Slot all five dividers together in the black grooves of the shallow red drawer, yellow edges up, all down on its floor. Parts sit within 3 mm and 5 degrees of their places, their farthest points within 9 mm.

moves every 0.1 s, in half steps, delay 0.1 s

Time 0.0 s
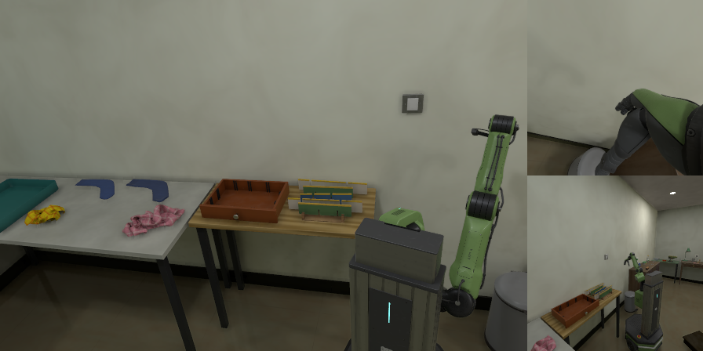C528 R698695598499600500553500585096t515488623i521606624m504606625r487607622e663705539

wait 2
Ri501500500r500489501
Ri502500500m501500500r500458494
Rm502500500r502436467
Rm502500500r503448447
Ri501500500r502476456
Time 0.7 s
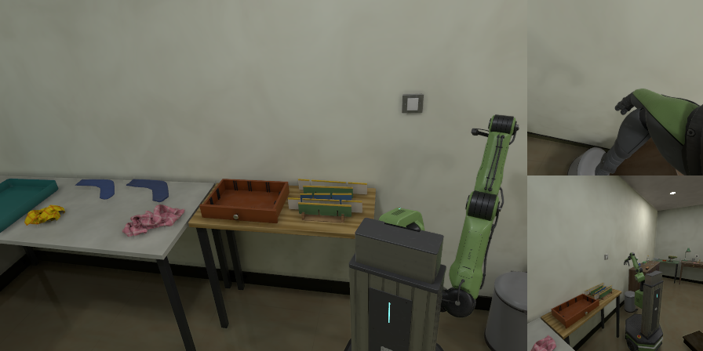C528 R698695598499600500553500585096t515488623i523605624m505606625r488551604e663705539

Rr501496478
Rr500499493
Rr500500495
B499500503
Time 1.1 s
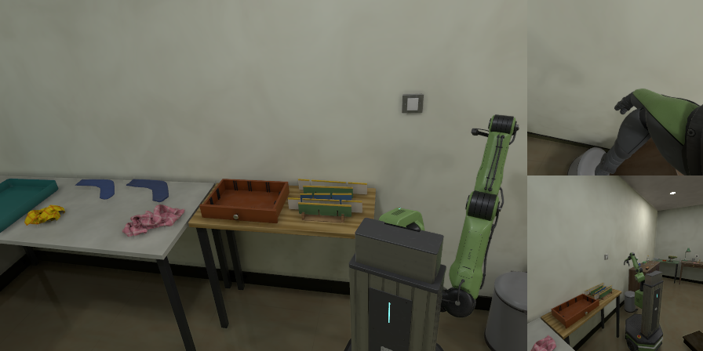C528 R698695598499600500553500585096t515488623i524605624m506606625r490539569e663705539

B497500512
B494500526
R498500501 B491500540
R496500501 B488499551
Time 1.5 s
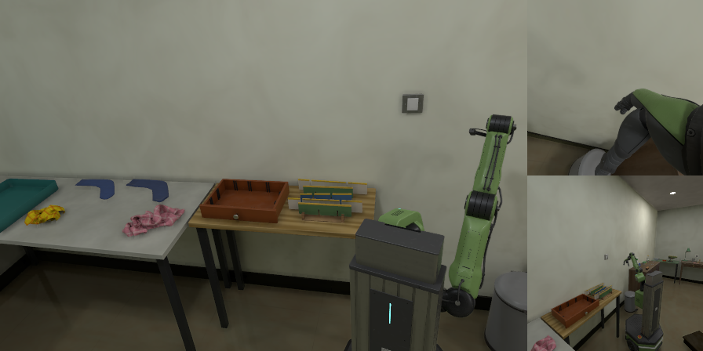C528 R693696601499600500549500587096t515488623i524605624m506606625r490540566e660704542

R496500501 B486499561
B484499568
B482499574
R498500501 B481499578
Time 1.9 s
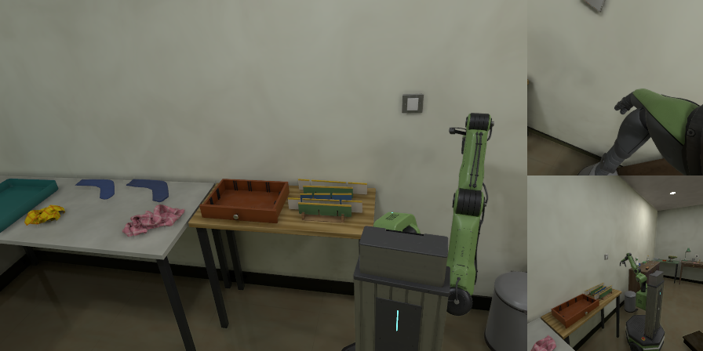C528 R672696613499600500533500594096t515488623i524605624m506606625r490540566e650704548

B481499582
B481498582
B481499579
B482499574
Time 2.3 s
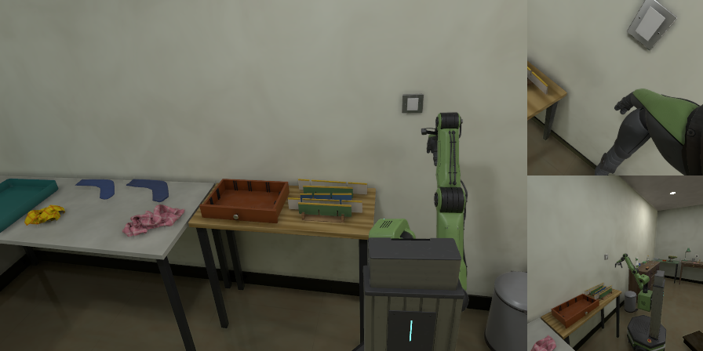C528 R643696622499600500510500599096t515488623i524605624m506606625r490540566e635704553

B484499566
B486499559
B489499548
B492499536
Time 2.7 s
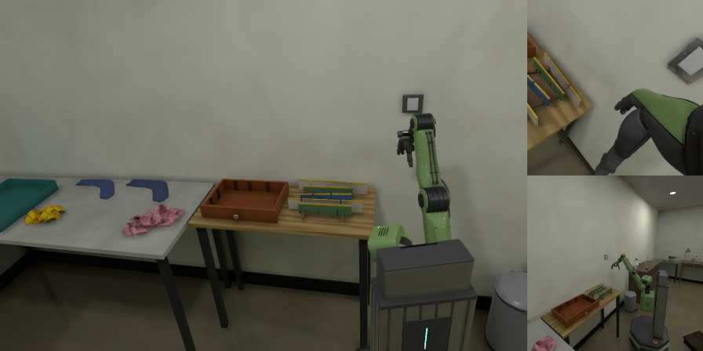C528 R618696624499600500492500600096t515488623i524605624m506606625r490540566e625704555

R503500501 B495499523
R504500500 B497500511
B500500506
B502500510
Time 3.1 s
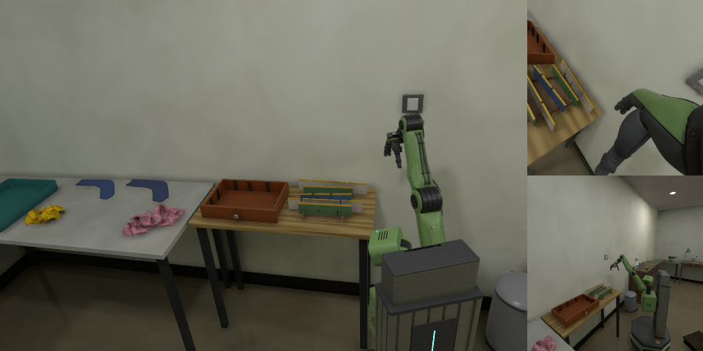C528 R611696623499600500486500599096t515488623i524605624m506606625r490540566e622704556

B503500520
B504500529
B505500538
R498500501 B507500545
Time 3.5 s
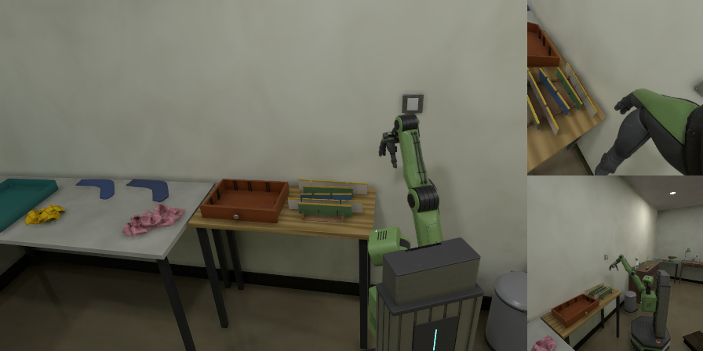C528 R603695626499600500480500598096t515488623i524605624m506606625r490540566e617704560

B508500553
B509500560
B509500567
R497500499 B510500572
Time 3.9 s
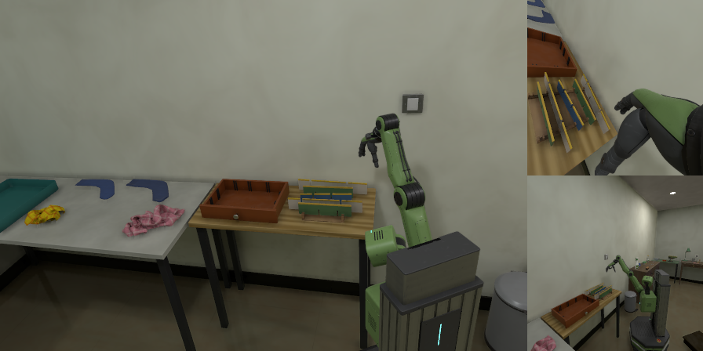C528 R580696630499600500465500594096t515488623i524605624m506606625r490540566e603704567

B511500577
B512501581
R498500501 B512501585
B512501587
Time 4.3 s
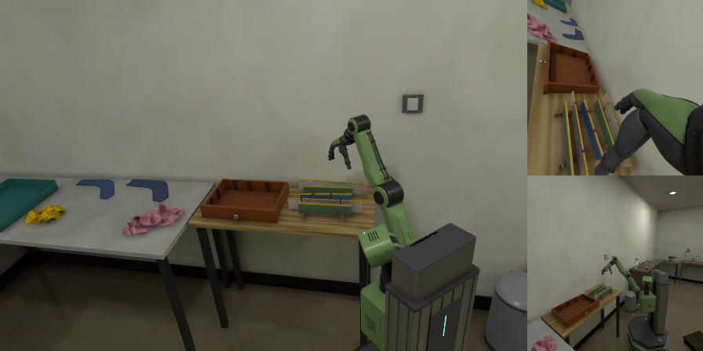C528 R548696630499600499446500584096t515488623i524605624m506606625r490540566e584704574

B513501589
B513501590
B513501589
B512501588
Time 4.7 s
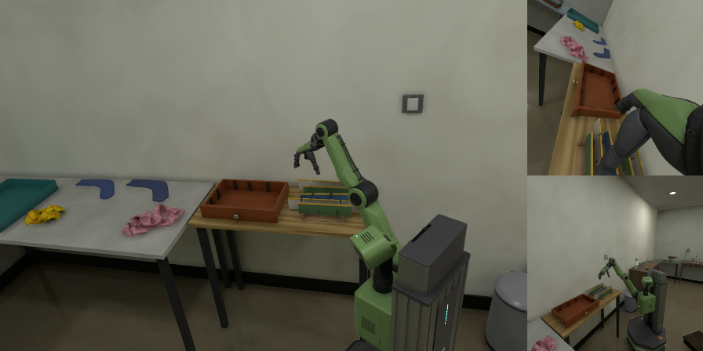C528 R512696621500600499427500568096t515488623i524605624m506606625r490540566e561704576

B512501585
B512501582
B512501578
B511501574
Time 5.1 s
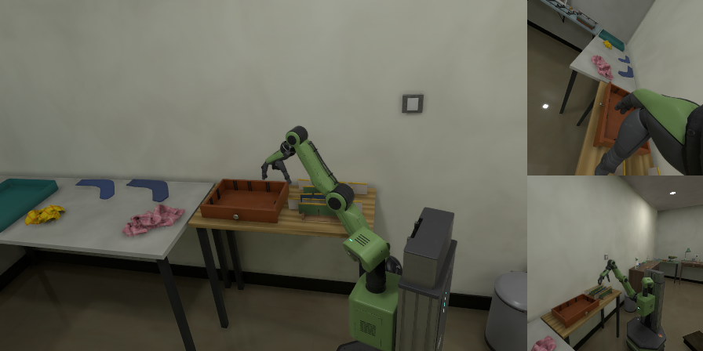C528 R481696605500600499413500549096t515488623i524605624m506606625r490540566e539704572

B510501568
B509500561
B508500554
B507500547
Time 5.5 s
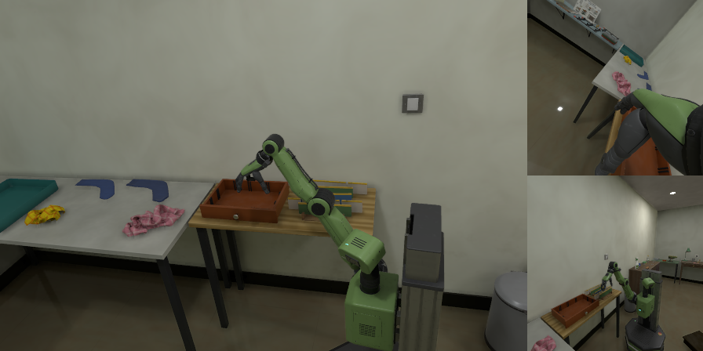C528 R460696587500600499405500531096t515488623i524605624m506606625r490540566e524704566

B505500539
R503498501 B504500530
B503500522
B502500513
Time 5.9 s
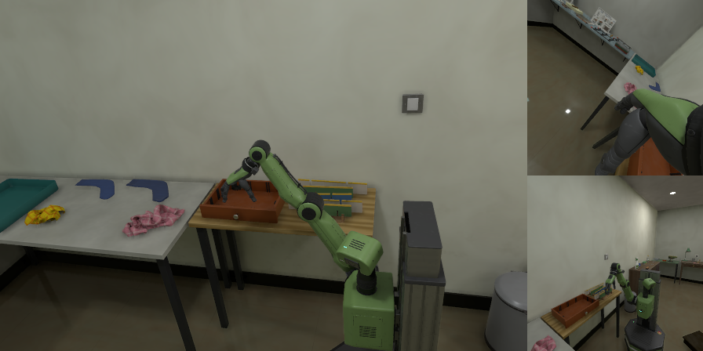C528 R450695575500600499402500521096t515488623i524605624m506606625r490540566e517704562

R501500504
R501500504
R501500502
hold
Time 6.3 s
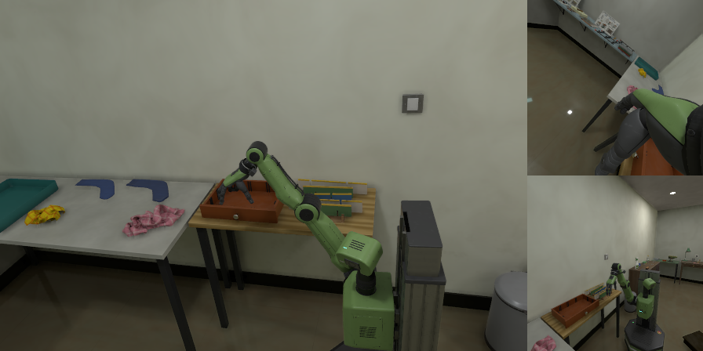C528 R449695574500600499402500519096t515488623i524605624m506606625r490540566e516704562

hold
hold
R500498500e500498500
R500490500e500490500
R500482500e500482500
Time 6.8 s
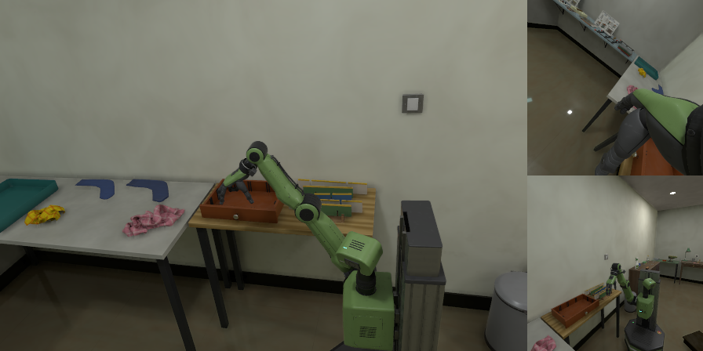C528 R449695574500600499402500519096t515488623i524605624m506606625r490540566e516704562

R500472500e500472500
R500464500e500464500
R500456500e492462501
R500448500e490462502
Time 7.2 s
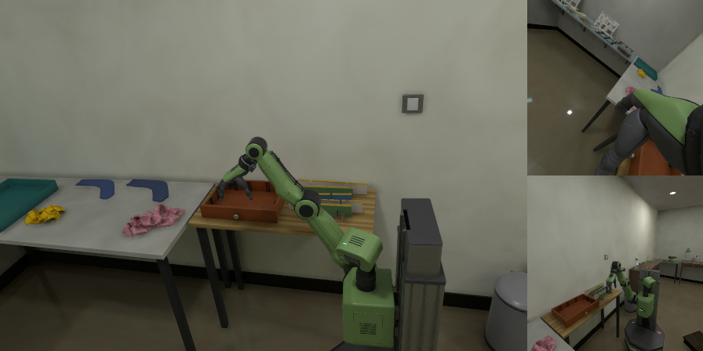C528 R449689574500600499402500519096t515488623i524605624m506606625r490540566e515697562

R498442501e494458500
R498444501e500454500
R497448499e502452499
R497448499e502452499
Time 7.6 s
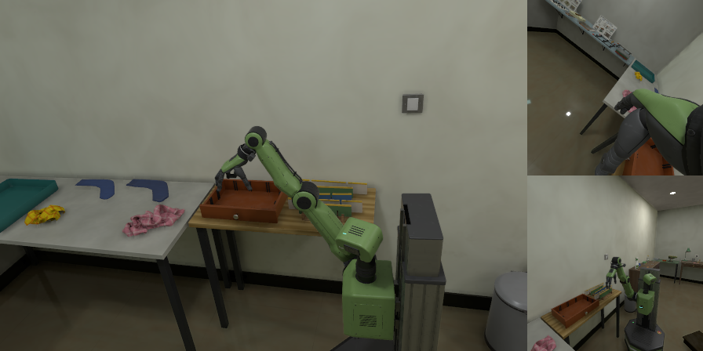C528 R449678574499600499402499520096t515488623i524605624m506606625r490540566e515688562

R498448501e500452500
R498450501e500454500
R498450501e500454500
R498450501e500454500
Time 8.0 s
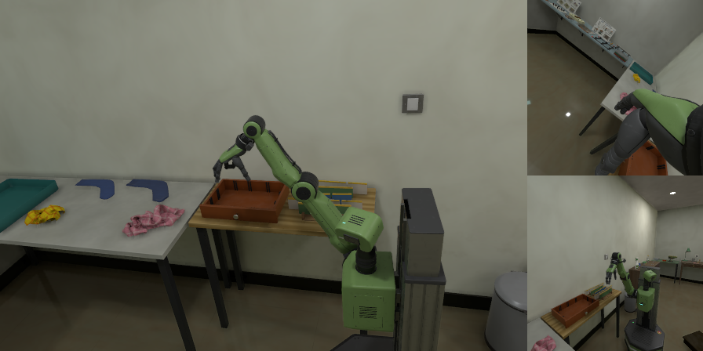C528 R449668574499600499402499520096t515488623i524605624m506606625r490540566e515678562

R498448501e500452500
R498450501e500454500
R498450501e502452499
R497448499e502452499
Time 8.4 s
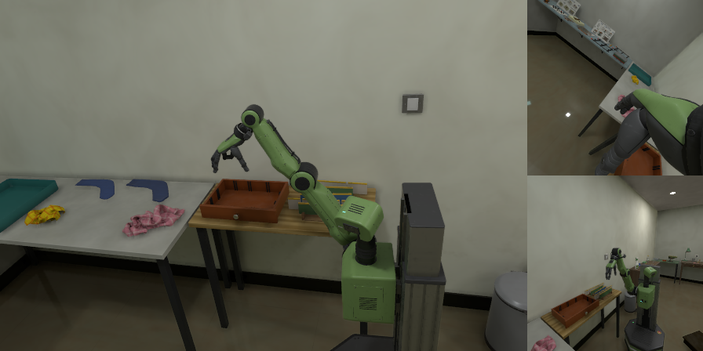C528 R449658574499600499402499520096t515488623i524605624m506606625r490540566e515668562

R497448499e500454500
R497446499e500452500
R498448501e502452499
R498450501e502452499
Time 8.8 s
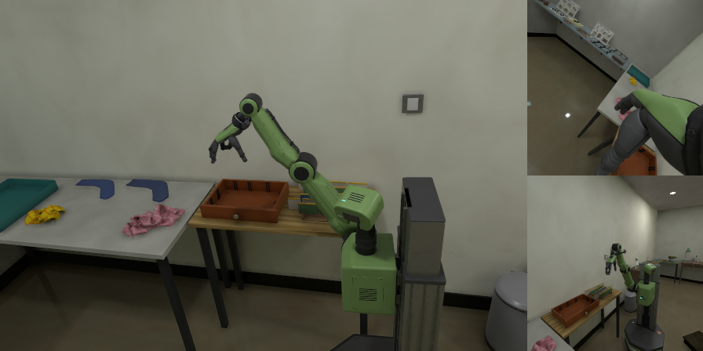C528 R449648574499600499402499520096t515488623i524605624m506606625r490540566e515658562

R498450501e500454500
R498448501e500454500
R498450501e500454500
R498450501e500452500
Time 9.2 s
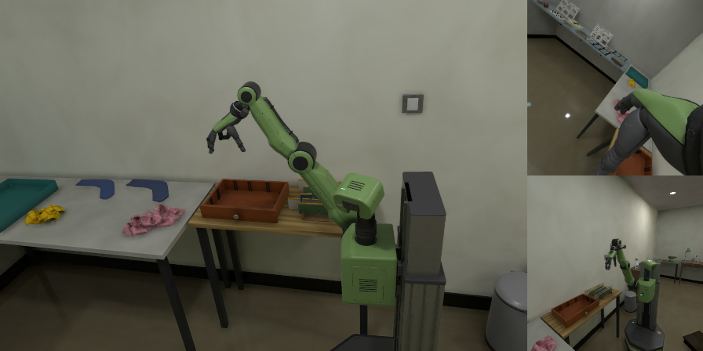C528 R449638574499600499402499520096t515488623i524605624m506606625r490540566e515648562

R498448501e502452499
R498448501e502452499
R498450501e500454500
R498458501e502452499
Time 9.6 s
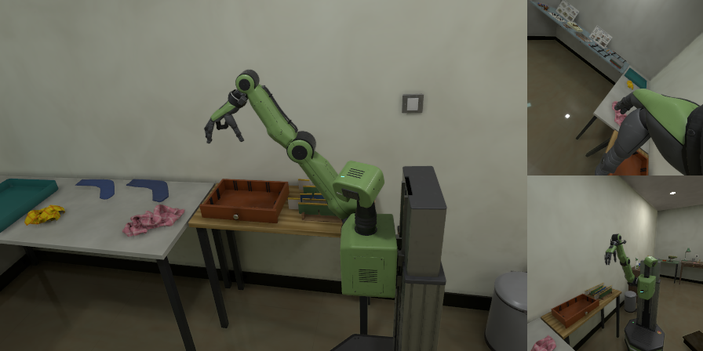C528 R449628574499600499402499520096t515488623i524605624m506606625r490540566e515638562

R497468499e510454498
R499478498e510468498
R502488499e504486499
Re500496500
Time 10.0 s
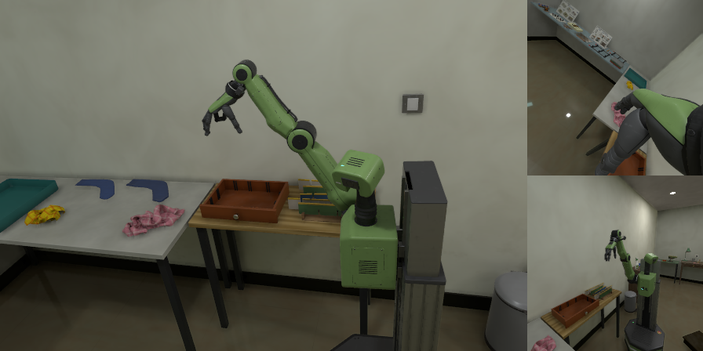C528 R449622574500600499402500519096t515488623i524605624m506606625r490540566e516631562

hold
hold
hold
R500496500e500498500
R500492500e500492500
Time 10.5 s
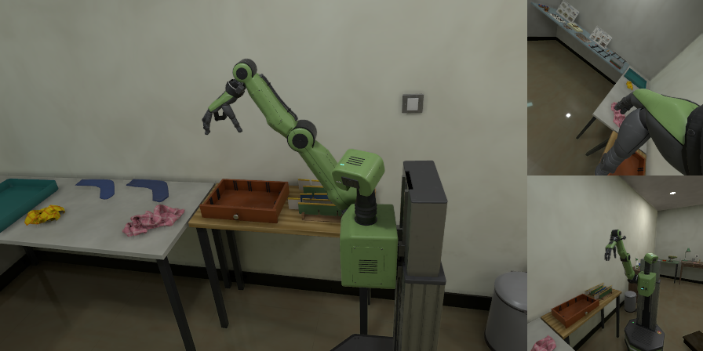C528 R449622574500600499402500519096t515488623i524605624m506606625r490540566e516631562

R500484500e500484500
R499476498e500476500
R499466498e500466500
R499458498e496462500
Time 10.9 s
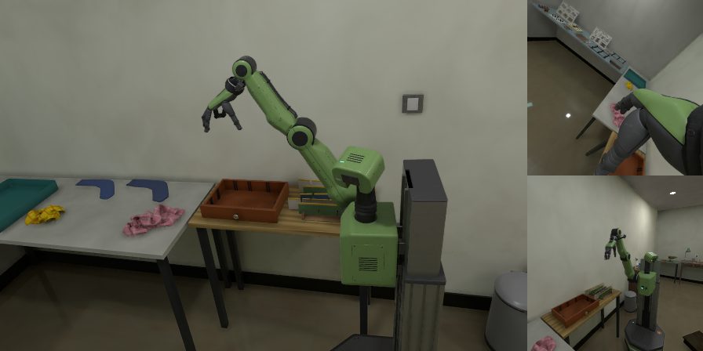C528 R449618574500600499402500519096t515488623i524605624m506606625r490540566e516626562

R500450500e490462502
R500444500e492458501
R500440500e498454501
R500442500e502452499
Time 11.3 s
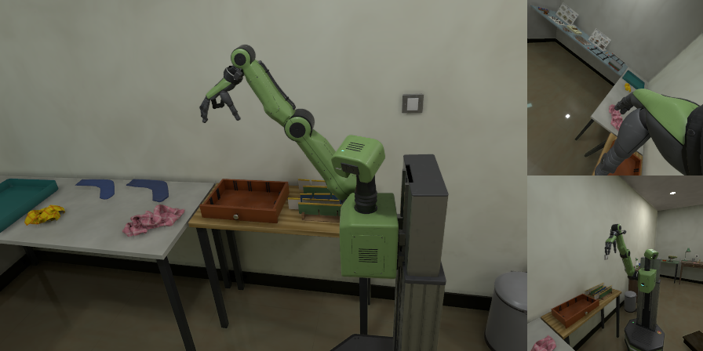C528 R449608574499600499402499520096t515488623i524605624m506606625r490540566e515617562

R498448501e502452499
R496448501e502452499
R496448501e500454500
R498448501e500454500
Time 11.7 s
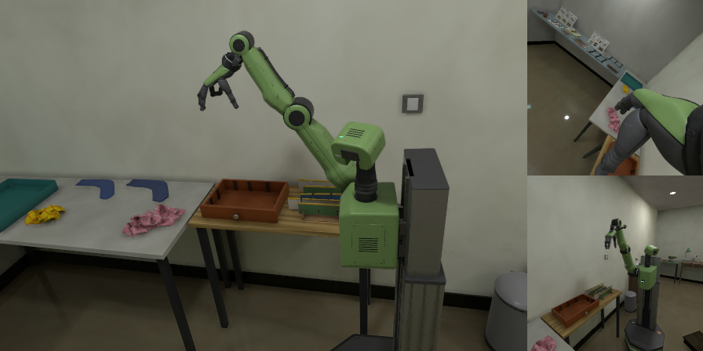C528 R449598574498600499402499520096t515488623i524605624m506606625r490540566e515607562

R499450498e500454500
R497450499e502452499
R497448499e502452499
R498448501e500454500
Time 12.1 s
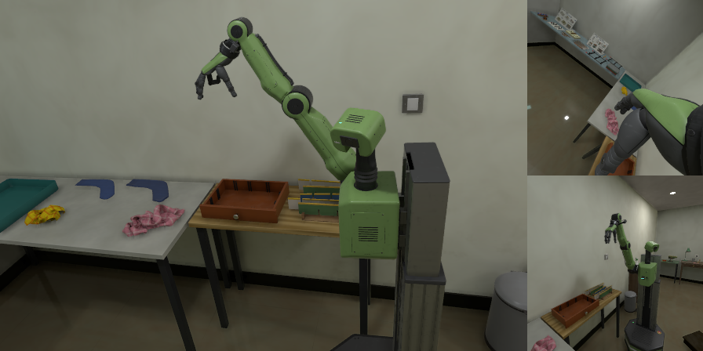C528 R449588574499600499402499520096t515488623i524605624m506606625r490540566e515597562

R498448501e500454500
R498448501e500454500
R498450501e502452499
R498450501e502452499
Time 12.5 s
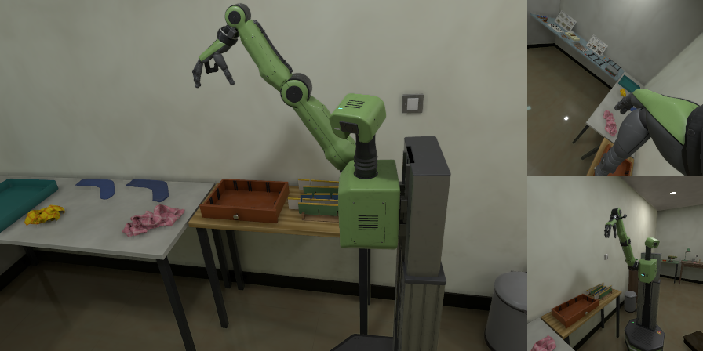C528 R449578574499600499402499520096t515488623i524605624m506606625r490540566e515587562

R498448501e502452499
R498448501e500454500
R498448501e500454500
R497448499e500454500
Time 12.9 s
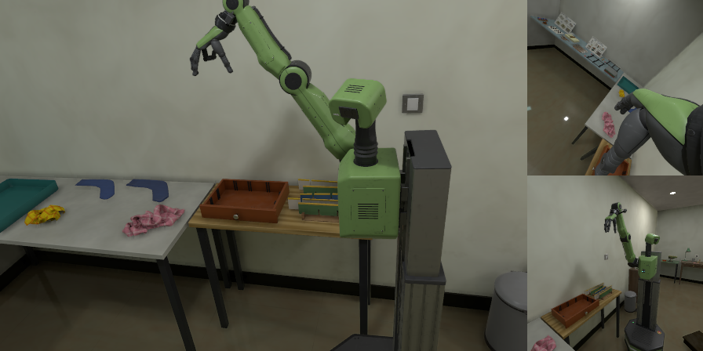C528 R449568574499600499402499520096t515488623i524605624m506606625r490540566e515577562

R497450499e500452500
R497448499e502452499
R498448501e502452499
R498450501e500454500
